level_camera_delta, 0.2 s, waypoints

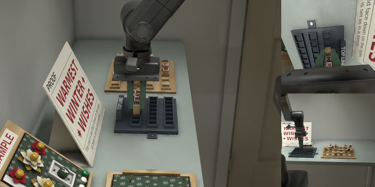R -6 546 1066, 0 100 0, -100 0 4, 17. Base. Camera 597, 0 44 90, 100 -1 0

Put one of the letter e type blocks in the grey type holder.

R501508500500500500493 B500500500
